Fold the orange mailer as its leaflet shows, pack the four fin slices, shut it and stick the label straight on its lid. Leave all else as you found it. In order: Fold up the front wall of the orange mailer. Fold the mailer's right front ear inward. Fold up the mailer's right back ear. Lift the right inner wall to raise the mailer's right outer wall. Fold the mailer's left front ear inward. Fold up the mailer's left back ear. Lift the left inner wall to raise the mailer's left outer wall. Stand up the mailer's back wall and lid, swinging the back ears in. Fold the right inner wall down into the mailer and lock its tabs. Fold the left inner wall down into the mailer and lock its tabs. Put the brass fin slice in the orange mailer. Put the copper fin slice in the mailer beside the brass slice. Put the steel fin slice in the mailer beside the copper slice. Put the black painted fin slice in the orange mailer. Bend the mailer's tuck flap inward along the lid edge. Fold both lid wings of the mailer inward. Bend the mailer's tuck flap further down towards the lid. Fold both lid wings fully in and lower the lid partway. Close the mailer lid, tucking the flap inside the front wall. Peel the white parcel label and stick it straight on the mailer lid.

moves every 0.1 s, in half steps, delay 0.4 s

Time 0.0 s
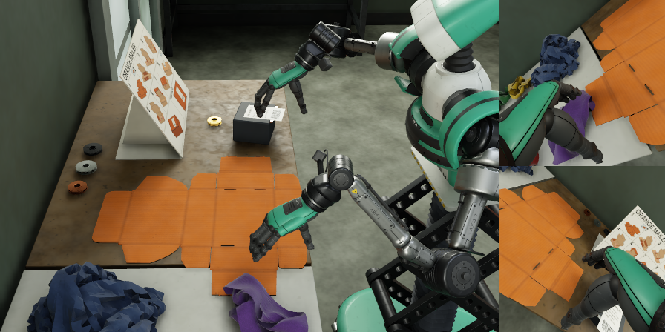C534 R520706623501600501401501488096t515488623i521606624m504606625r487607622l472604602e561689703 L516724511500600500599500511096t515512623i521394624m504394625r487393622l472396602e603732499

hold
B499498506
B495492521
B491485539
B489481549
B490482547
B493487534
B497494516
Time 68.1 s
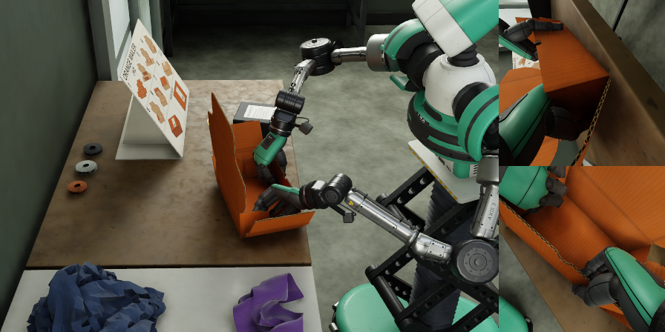C534 R518749604528596505415527455000t518538624i520552625m504550624r488547620l472550609e548699695 L507746558426561474527492404000t515461624i521449626m505448625r488450620l472451609e619734510

R502470499501502504500t498489500i500513500m500512501r500516501l500516500
R503444500501502512500t498487500i501515499m500515501r500519501
R502424503502502516500t498491500i501510500m500512501e494466505
R502416506501502519500t499496500i501504500r500508500l501507500
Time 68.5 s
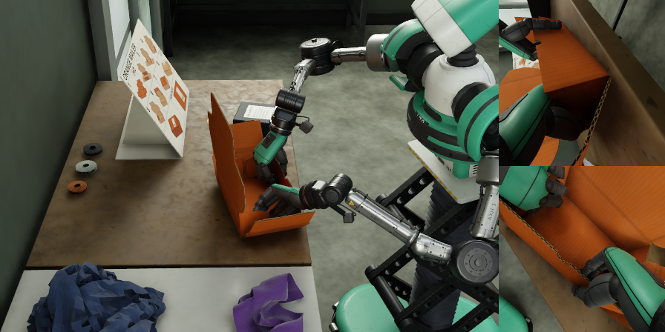C534 R518748604528596505415527455003t518536624i520556626m504553624r488549620l472553609e548699695 L507746557425561473527492404000t515461624i521449626m505448625r487450621l473451609e619735510

R494418522497490520500
R485426541491474521500
R474442559485456521500
R466456572481446519500 Lt510473488r501502499l499501500
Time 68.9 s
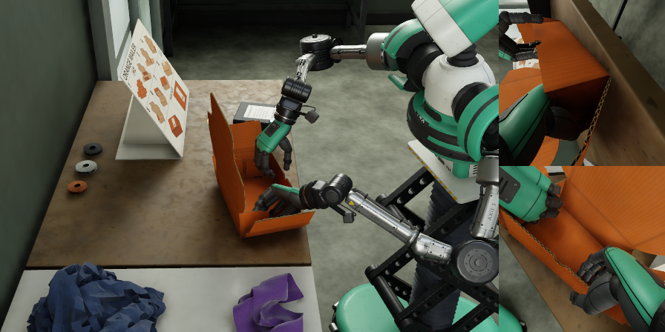C534 R519738605521598505413521456031t516524624i520570625m504568625r488568621l472568609e548695696 L507746557425561473527492404000t515461624i521449626m505448625r487450621l473451609e619735510

R461464578479442518500
R458468578479442518500
R454476576476442515500
R447486573475440511500
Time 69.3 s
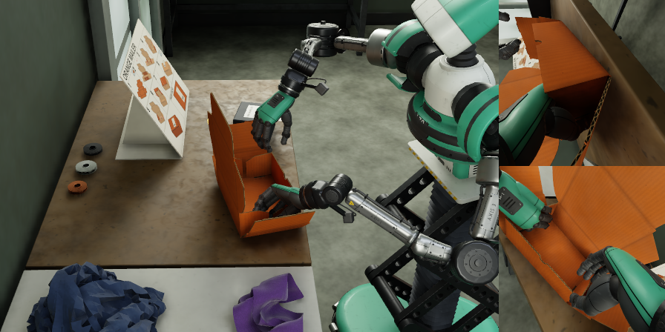C534 R515722612505600501420505441034t515523624i521571625m504571625r488571621l473573609e554689707 L507746557425561473527492404000t515461624i521449626m505448625r487450621l473451609e619735510

R440496574475440506500
R436504569474440504500 Lr500501499l501501499
R436508564474440504500e450526459
R439510562475442503500
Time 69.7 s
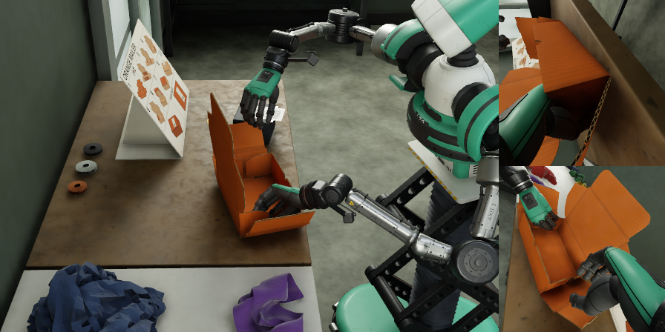C534 R507715628495599486452485414034t515523624i521571625m504571625r488571621l473573609e570685722 L507746557425561473527492404000t516461624i521449626m505448625r488450621l472452609e619735510

R445520553480448503500
R452536543481454501500
R463554527487466499500
R474572509494480499500
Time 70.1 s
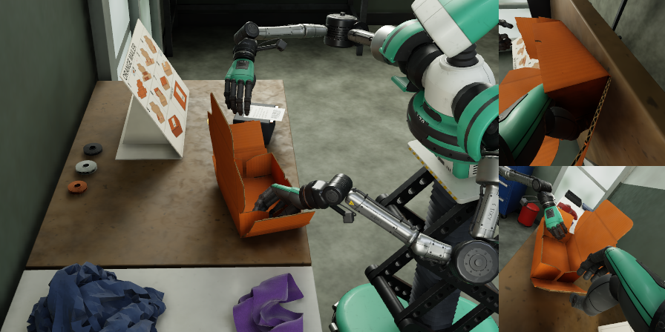C534 R495715643501594466492466406034t515523624i521571625m504571625r488571621l473573609e566688718 L507746557425561473527492404000t516461624i521449626m505448625r488449620l472452609e619735510

R485580496 Lm500502499r500501500
R491572491
R495550494
R496522495501500502500
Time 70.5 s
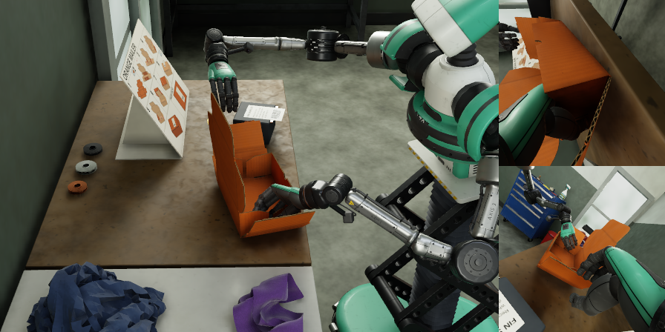C534 R485721653512588454521452415034t515523624i521571625m504571625r488571621l473573609e551694702 L507746557425561473527492404000t516461624i521449626m505448625r488449620l472452609e619734510

R499504498
hold
hold
R506498481
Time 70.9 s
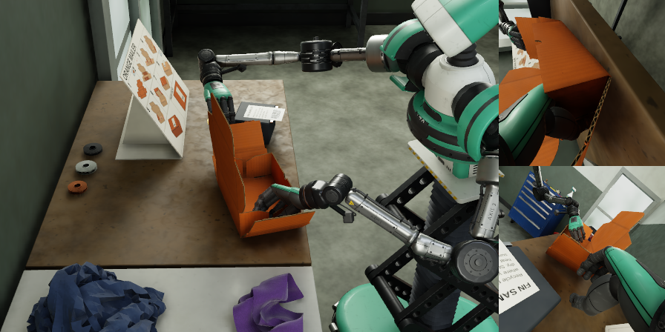C534 R483735652514588454524452416033t515523624i521571625m504571625r488571621l473573609e548698694 L507746557425561473527492404000t516461624i521448626m505448625r488449621l472452609e619734510

R513494461499500498500
R518478447492500496500e511504519
R517462443484500495500e508502514 Lt508473488l501502499
R518460440478500494500e508508507
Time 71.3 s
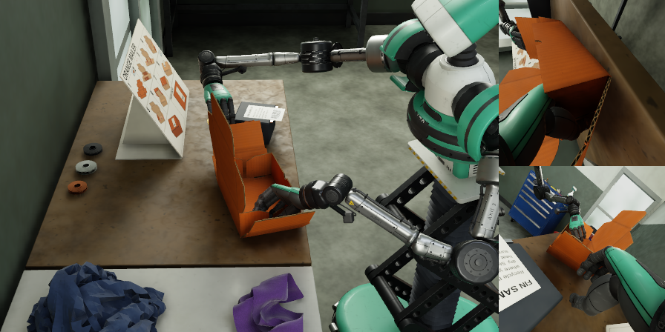C534 R483736652513588454525452416033t515523624i521571625m504571625r488571621l473573609e548698695 L507746557425561473527492404000t516461624i521448626m505448625r488449621l472452609e619734510

R519468434474500492500e507516500
R521480430476500491500e506526495
R521490430479500491500e507536490
R519494434484500495500e506532488
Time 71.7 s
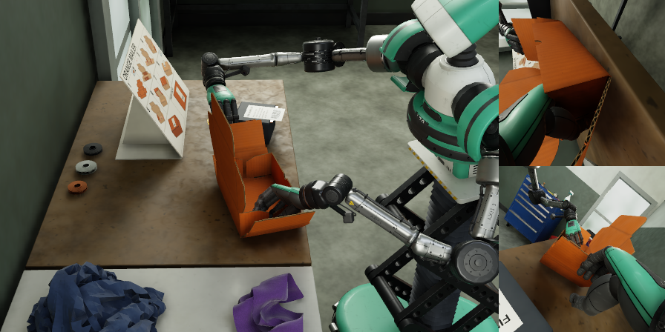C534 R486731642515585450524447418033t515523624i521571625m504571625r488571621l473573609e550699698 L507746557425561473527492404000t516461624i521448626m505448625r488449621l472452609e619735510

R518498440489500498500
R515510447
R513522453500500500500
R508530467507500502500
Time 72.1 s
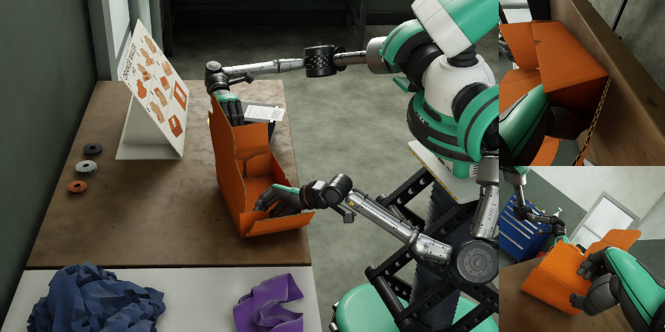C534 R490726630519576437521435427033t515523624i521571625m504571625r488571621l473573609e551704697 L507746557425561473527492404000t516461624i521448626m505448625r488449621l473452608e619735510

R505530479514500505500
R502526486525502507500
R502522486531502509500i500498500
R502518489534500512500
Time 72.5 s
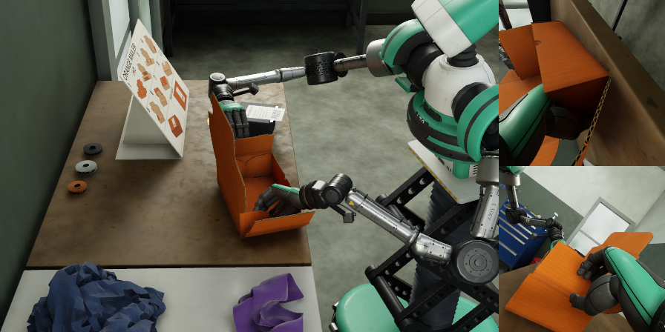C534 R494727616520571433520430432033t515523624i521571625m504571625r488571621l473573609e552708695 L507746558425561473527492404000t516461624i521448626m505448625r488449621l473452608e619735510

R500516490535500514500 Li498521490m500501499r500500501
R500516490535500517500m500497500e492470506
R500516490533502518500
R499518491530502520500 Lr500502499l501501500
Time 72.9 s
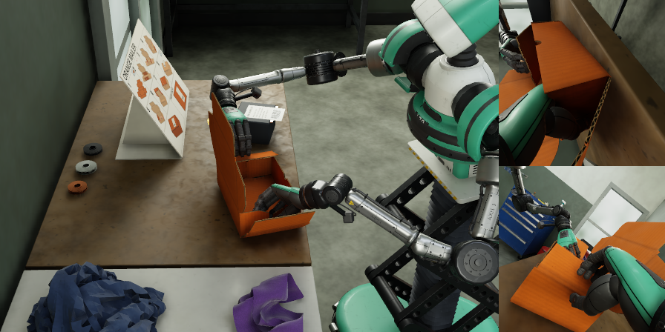C534 R495733613517581444522442422035t515523624i521571625m504573625r488571621l473573609e551707695 L507746557425561473527492404000t516461624i521448626m505448625r488449621l473452608e619735510

R499520491528502524500
R499520491524504527500m500499501
R498518494521504525500
R498512497513502515500
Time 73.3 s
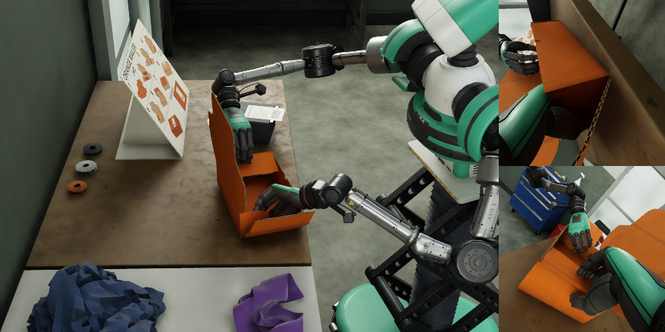C534 R495736612507594466528465410033t515523624i521571625m504571625r488571621l473573609e549702695 L507746557425561473528492404000t516461624i521448626m505448624r488449622l473452608e619735510

hold
R497504500501500502500i500499500
hold
R497504500501500502500t500502500m500498500r500498500l500498500
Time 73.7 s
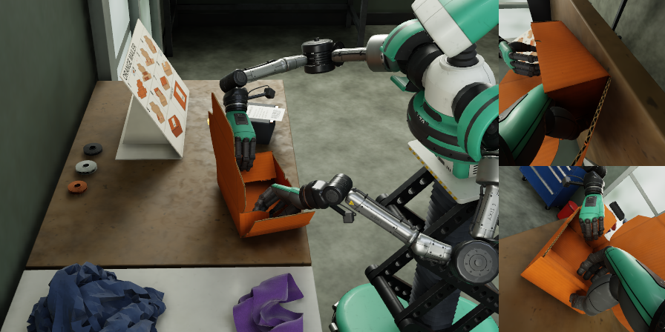C534 R495739611489598483530486405034t515523624i521571625m504571626r488571621l473573609e549699697 L507746557425561473528492404000t516461624i521448626m505448624r487449621l473452609e619735510

R496510498503502510500t500504500m500499500r500496500l500496500
R493516498505504524500t500504500r500496500l500496500
R490518497503504535500t500505499i500496499m500497499r500495500l500495500
R490520497501504539500t500506499i500495499
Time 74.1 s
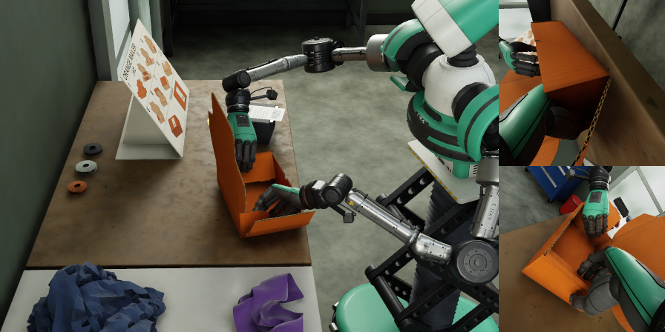C534 R494740611486598485530490405034t515523624i521571625m504570626r488571621l473573609e549698697 L507746557425561473528492404000t516461624i521448626m504448624r487449621l473452609e619735510

R489518498498504538500t500506499i500494499m500496499r500497500l500497500
R487518499494502536500t500506498
R486516501492502536500t500507498i500495499m500497499r500498500l500498500
R488516501491502531500t500508498i500495499e521500525 Lt507474488m500501500l500502499
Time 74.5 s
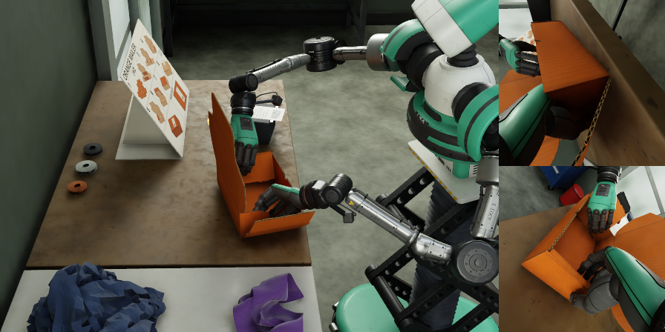C534 R493742611471595488529497404030t516525624i521571625m504569626r488567621l473569609e551699700 L507746557425561473528492404000t516461624i521448626m504448624r487449621l473452609e619735510

R491512501493500525500i500494499m500498500
R494508502495498516500t500507499m500498500
R498502504490500507500t500507499i500494499m500497500r500499500l500499500
R496498505487500499500t501508498i499494499m500497499r500498500l500498500
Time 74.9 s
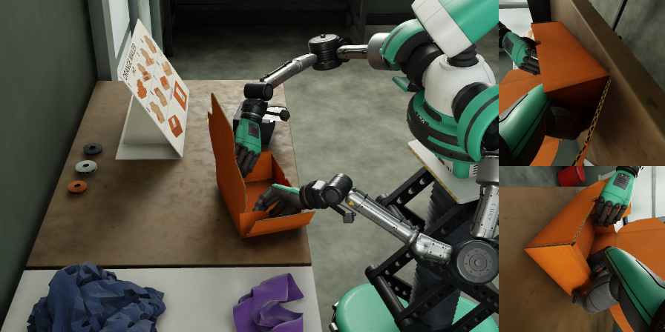C534 R490745611446583486527502404022t516530623i521567625m504565625r488564621l473565609e556700706 L507746557425561473528492404000t516461624i521448626m504448624r487449621l473452609e619735510

R496496505486500495500t501509498i499492499m500496499r500497500l500497500
R495494504486500495500t502509497i499492498m500495498r500497500
R496494505486500495500t502510497i500492497m500494498r500497499l500498500
R496494505488500497500t502511496i500492497m500494498r500496498l500498499
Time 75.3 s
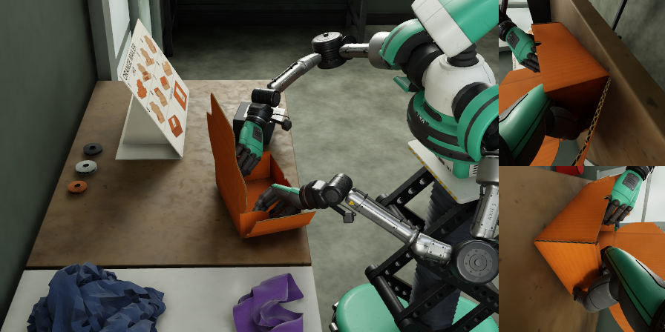C534 R489746612436575482527500404014t515535622i521564624m504563625r488562621l472564609e559700709 L507746557425561473528492404000t516461624i521448626m504448625r487450621l472453609e619735510

R496494505488502497500t502512496i500494498r500495498l500496499
R495494504490502497500t502513496m501495499
R492494503493502498500t502514495i500495499l500496499
R492496503t502516494m500494498l500495499
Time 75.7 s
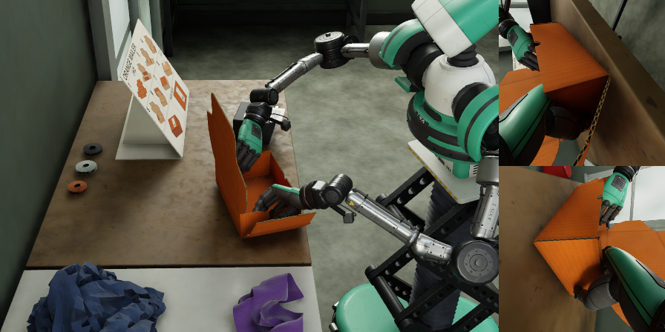C534 R489745612438574474527490404008t515538622i520559624m504561624r487562622l472563610e561700711 L507746557425561473528492404000t516461624i521448626m504448625r487450621l473453608e619735510

Rt503517494i500493498r501495498
Rt503518493m500493497r501494498l499494499
R494498502498502501500t503519492i499492497m501492497
R496502501508502507500t503520492i499491497m501491497
